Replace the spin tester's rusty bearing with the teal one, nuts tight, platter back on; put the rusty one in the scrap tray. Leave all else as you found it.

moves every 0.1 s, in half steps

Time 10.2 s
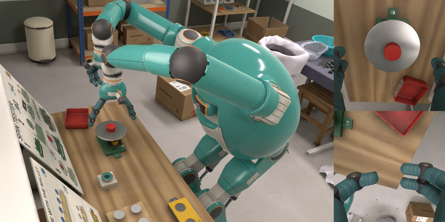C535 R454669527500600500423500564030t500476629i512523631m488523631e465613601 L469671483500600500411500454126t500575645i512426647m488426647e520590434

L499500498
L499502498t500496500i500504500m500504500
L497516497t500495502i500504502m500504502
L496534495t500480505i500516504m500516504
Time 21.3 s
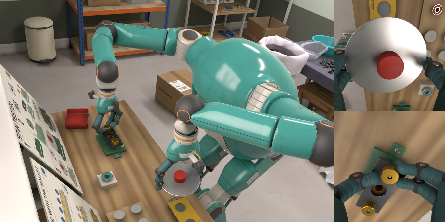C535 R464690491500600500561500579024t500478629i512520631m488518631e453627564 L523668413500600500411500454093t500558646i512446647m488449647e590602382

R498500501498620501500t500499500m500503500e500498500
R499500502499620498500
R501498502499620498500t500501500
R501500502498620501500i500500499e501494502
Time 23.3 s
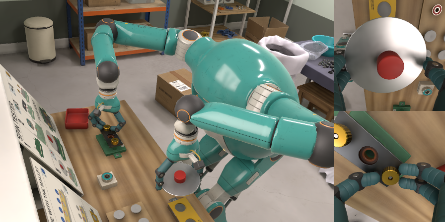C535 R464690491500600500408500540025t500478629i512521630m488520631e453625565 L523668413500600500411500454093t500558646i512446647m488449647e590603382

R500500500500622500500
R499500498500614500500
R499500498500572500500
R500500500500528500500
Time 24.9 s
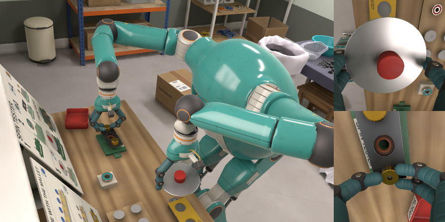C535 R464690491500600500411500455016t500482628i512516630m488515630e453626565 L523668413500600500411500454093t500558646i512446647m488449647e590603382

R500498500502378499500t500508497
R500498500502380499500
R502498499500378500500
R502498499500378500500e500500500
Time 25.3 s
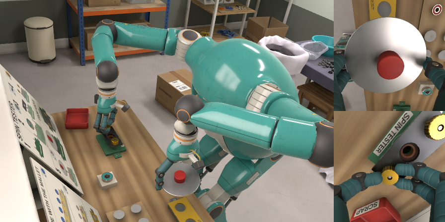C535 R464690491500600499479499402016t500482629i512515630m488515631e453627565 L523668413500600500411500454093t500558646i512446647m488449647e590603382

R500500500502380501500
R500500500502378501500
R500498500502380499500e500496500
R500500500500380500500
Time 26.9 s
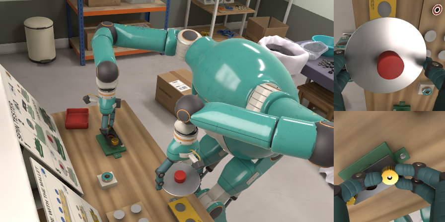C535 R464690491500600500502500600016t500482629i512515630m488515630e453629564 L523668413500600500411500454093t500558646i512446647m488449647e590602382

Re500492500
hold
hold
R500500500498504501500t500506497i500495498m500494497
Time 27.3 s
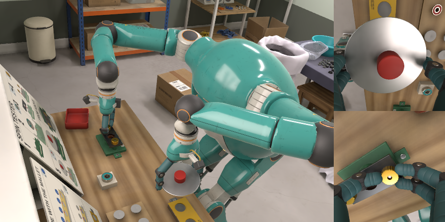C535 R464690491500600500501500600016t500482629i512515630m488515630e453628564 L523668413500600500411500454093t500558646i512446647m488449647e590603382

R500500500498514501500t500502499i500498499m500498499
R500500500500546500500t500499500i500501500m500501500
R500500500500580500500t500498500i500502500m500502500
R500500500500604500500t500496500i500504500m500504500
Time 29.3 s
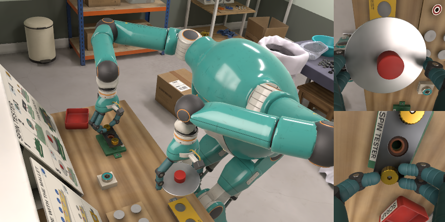C535 R464690491500600500424500436024t500479629i512520630m488520631e453625565 L523668413500600500411500454093t500558646i512446647m488449647e590602382

R502500499498622501500
R500500500498620501500e500496500
R500500500500622500500
R500500500499620498500
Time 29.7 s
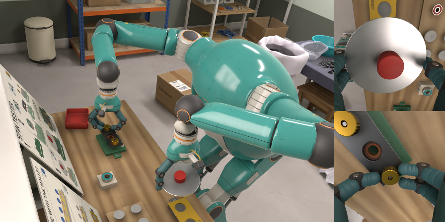C535 R464690491500600500402500519024t500479629i512520630m488520631e453625564 L523668413500600500411500454093t500558646i512446647m488449647e590603382

R500498500498620501500e501494502
R498500501498622501500
R499500498498612501500
R500502500499570498500e500496500
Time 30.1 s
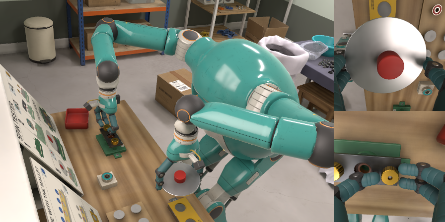C535 R464690491500600500448500585024t500479629i512520630m488520631e453625564 L523668413500600500411500454093t500558646i512446647m488449647e590603382

R500500500500526500500
hold
hold
R501500502500496500500t500504500i500496500m500496500
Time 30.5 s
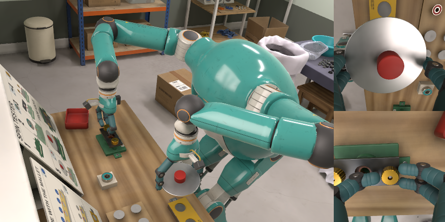C535 R464690491500600500452500588024t500479629i512520630m488520631e453624564 L523668413500600500411500454093t500558646i512446647m488449647e590603382

R502500501500486500500t500505500i500495500m500495500
R500500500500454500500m500495500
R500502500502418499500t500499500i500495500m500495500
R501502502502394499500t500499500i500499500m500499500e500504500
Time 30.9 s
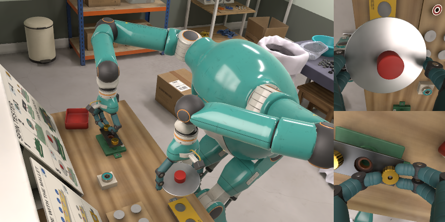C535 R464690491500600500420500560017t500481630i512516631m488516631e453625564 L523668413500600500411500454093t500558646i512446647m488449647e590603382

R500500500500384500500t500502498i500498499m500497498
R500500500500382500500t500507496i500496497m500496497 Lt500484500m500507501
R500500500500378500500t500509495i500494496m500494496e500502500
R500500500502378501500i500494497m500494497
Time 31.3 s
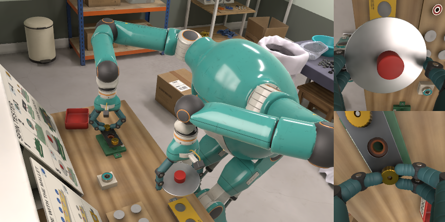C535 R464690491500600500403500476016t500482629i512515630m488516630e453625565 L523668413500600500411500454093t500558646i512446647m488449647e590603382

R500498500501380502500t500509496i500493497m500493497
R500498500500380500500e501498502
R500500500502378499500
R500500500502378499500t500508496
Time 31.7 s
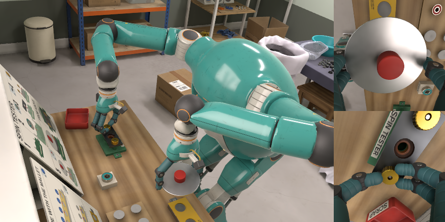C535 R464690491500600500458500409016t500483629i512515630m488516631e453625565 L523668413500600500411500454093t500558646i512447647m488449647e590602382

R500500500502380499500
R500500500502378499500e499502498
R500500500502378501500
R500500500501380502500
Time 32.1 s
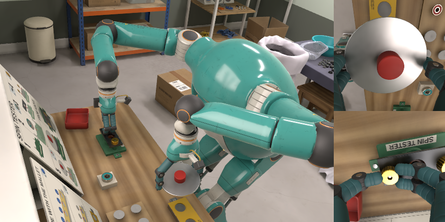C535 R464690491500600500545500411016t500482629i512515630m488516631e453626565 L523668413500600500411500454093t500558646i512447647m488449647e590603382

R500500500500380500500e501496502
R500500500502380499500
R502500499502378501500
R502500499501378502500
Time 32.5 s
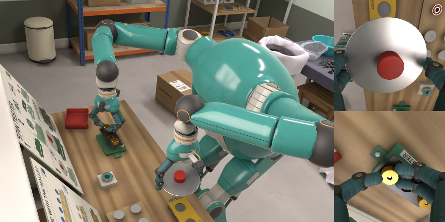C535 R464690491500600500598500479016t500482629i512515630m488516631e453627565 L523668413500600500411500454093t500558646i512447647m488449647e590602382

R502500499501380502500
R500500500501378502500e500496500
R500500500502378501500
R500500500502378501500
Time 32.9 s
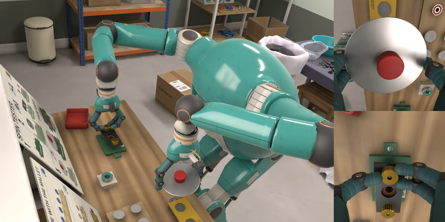C535 R464690491500600500578500563016t500482629i512515630m488516630e453627565 L523668413500600500411500454093t500558646i512447647m488449647e590603382

R500500500501380502500
R502500499500380500500e500500500
R500500500500386500500
R500500500500428500500
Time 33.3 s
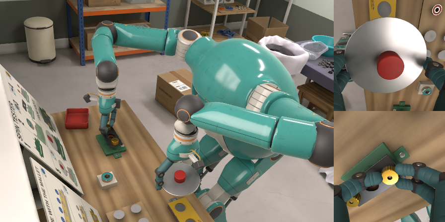C535 R464690491500600500506500600016t500482629i512515630m488516631e453628564 L523668413500600500411500454093t500558646i512447647m488449647e590602382

hold
R500500500498496501500t500507497i500494497
Rt500505498i500495498m500494498
Rt500504498i500496498m500496498
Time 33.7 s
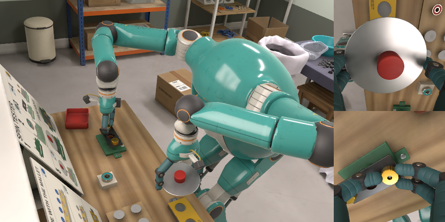C535 R464690491500600500501500600016t500482629i512515630m488516631e453628565 L523668413500600500411500454093t500558646i512447647m488449647e590602382

R500500500500504500500t500502499i500499499m500499499
R500500500500514500500t500499500i500501500m500501500
R500500500500546500500t500498500i500502500m500502500
R500500500500580500500t500496500i500504500m500504500e500496500
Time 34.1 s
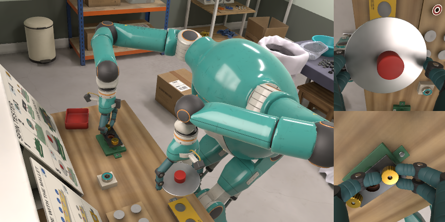C535 R464690491500600500525500597019t500481629i512517631m488517631e453628565 L523668413500600500411500454093t500558646i512447647m488449647e590602382

R500500500500604500500
R500500500498616501500
R501500502498620501500t500500499i500502500e501494502
R499500502499620498500t500501500i500501500
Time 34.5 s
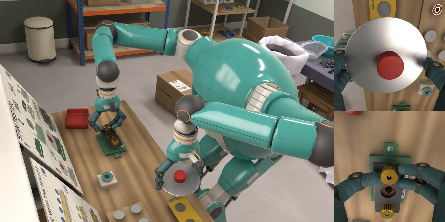C535 R464689491500600500589500545024t500478629i512520630m488520631e453627565 L523668413500600500411500454093t500558646i512447647m488449647e590602382

R498500501499622498500
R500502500500620500500t500500501e499500498
R500500500500620500500
R501498502498622501500e501494502
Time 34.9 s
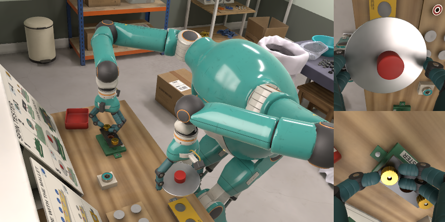C535 R464690491500600500591500458024t500479630i512520631m488520631e453627565 L523668413500600500411500454093t500558646i512447647m488449647e590603382

R501498502498620501500
R502500499498620501500
R502502499499620498500e500498500
R500500500499620498500
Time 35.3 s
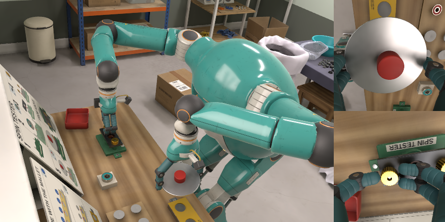C535 R464690491500600500525500403024t500478630i512520631m488520631e453626565 L523668413500600500411500454093t500558646i512447647m488449647e590603382

R500500500498622501500
R502500499498622501500e500496500
R502500499499620498500
R500500500499622498500e501490502
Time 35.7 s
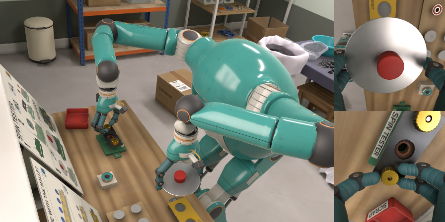C535 R464690491500600500440500420024t500478630i512520631m488520631e453626565 L523668413500600500411500454093t500558646i512447647m488449647e590603382

R500500500498622501500
R500498500498622501500
R500500500500620500500
R500500500500620500500e500494500
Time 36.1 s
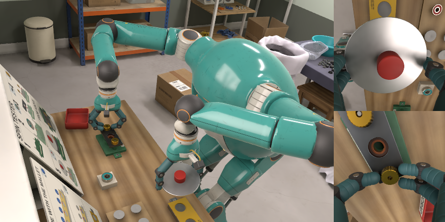C535 R464690491500600500400500497024t500478630i512520631m488520631e453625565 L523668413500600500411500454093t500558646i512447647m488449647e590602382

R500500500498622501500
R500500500498622499500
R500500500498620499500e501496496
R500500500500612500500
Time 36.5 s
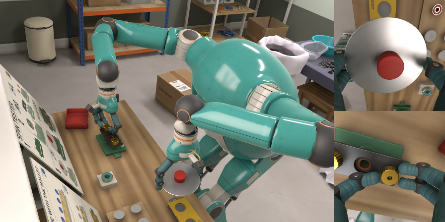C535 R464690491500600500435500576024t500478630i512520631m488520631e453624565 L523668413500600500411500454093t500558646i512447647m488449647e590603382

R500500500500570500500
hold
R500500500500504500500
hold
hold
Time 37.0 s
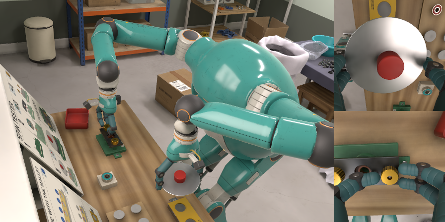C535 R464690491500600500452500588024t500478630i512520631m488520631e453624564 L523668413500600500411500454093t500558646i512447647m488449647e590603382

R500500500500496500500t500505500i500496500m500496500
R500500500500486500500i500495500m500495500
R500500500500454500500t500505500m500495500
R500500500500420500500t500499500i500495500m500495500
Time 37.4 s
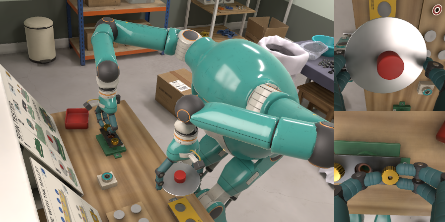C535 R464690491500600500439500579017t500482630i512516631m488516631e453624564 L523668413500600500411500454093t500558646i512447647m488449647e590603382

R501500502500396500500i500495500m500499500e501498502
R501500502502384499500t500502498i500498499m500497499
R502500499502380499500t500507496i500496498m500496498
R502500499500380500500t500510495i500494496m500494497
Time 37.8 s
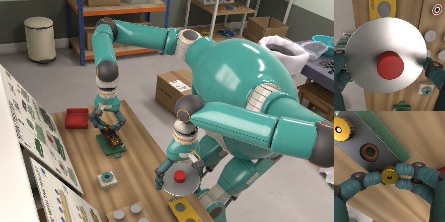C535 R464689491500600500400500510016t500481629i512515631m488515631e453625565 L523668413500600500411500454093t500558646i512447647m488449647e590603382

R502500499500378500500m500494496e500500500
R502500499501378502500t500509495i500492496m500492496
R500500500500378500500
R500500500502378499500t500509496
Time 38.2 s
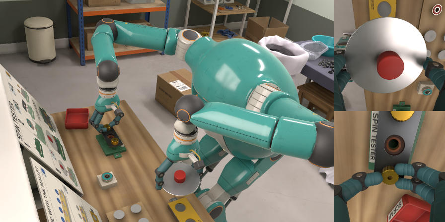C535 R464689491500600499431500428015t500483629i512515631m488515631e453626565 L523668413500600500411500454093t500558646i512447647m488449647e590602382

R500500500502380501500e500496500
R502500499502380499500
R500500500502378499500
R500500500502378499500
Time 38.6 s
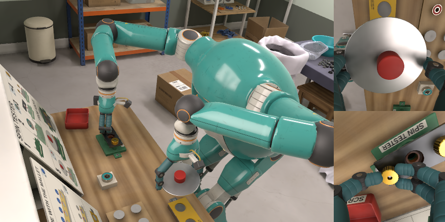C535 R464689491500600500512500401015t500483629i512515631m488515631e453626565 L523668413500600500411500454093t500558646i512447647m488449647e590602382

R502500499501378502500e499504498
R502500499501378502500
R502500499502380499500e500496500
R500500500502380499500
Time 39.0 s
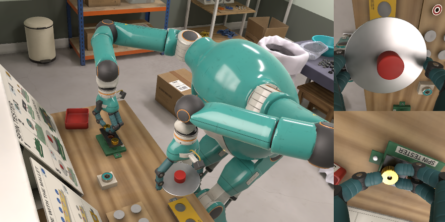C535 R464689491500600500585500447015t500483630i512515631m488515631e453626565 L523668413500600500411500454093t500558646i512447647m488449647e590603382

R500500500502378501500
R500500500501378502500
R500500500501380502500
R500500500501380502500e500496500
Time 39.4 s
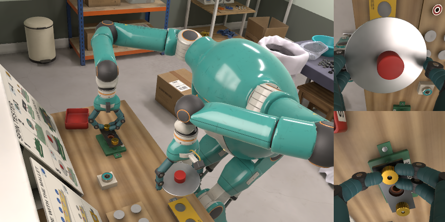C535 R464689491500600500594500533015t500483630i512515631m488515631e453628565 L523668413500600500411500454093t500558646i512447647m488449647e590602382

R502500499502378501500
R500500500501378502500
R500500500500378500500
R500500500500388500500e500500500
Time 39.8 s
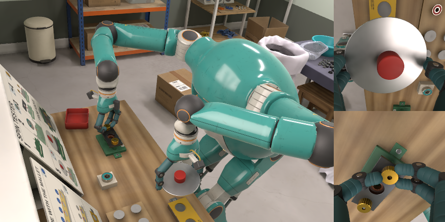C535 R464689491500600500532500595015t500483630i512515631m488515631e453628565 L523668413500600500411500454093t500558646i512447647m488449647e590603382

R500500500500430500500
R500500500500474500500
Rt500507497m500493497
Rt500506497i500494496m500494497
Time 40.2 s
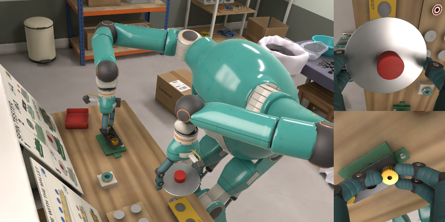C535 R464689491501600501501499600015t500482630i512515631m488515631e453628564 L523668413500600500411500454093t500558646i512447647m488449647e590603382

Rt500504498i500495497m500495498
R500500500498504501500t500502499i500498499m500498499
R500500500498514501500t500499500i500501500m500501500
R500500500500546500500t500498500i500502500m500502500
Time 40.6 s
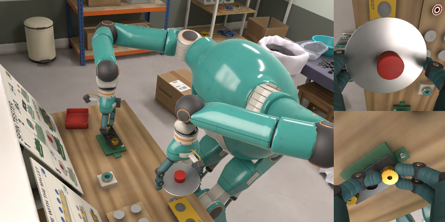C535 R464689491500600500510500599017t500481630i512516631m488516631e453628565 L523668413500600500411500454093t500558646i512447647m488449647e590603382

R500500500500580500500t500497500i500504500m500504500
R500500500500602500500t500497500i500504500m500504500e500496500
R500500500498614501500t500497500
R500500500498620501500
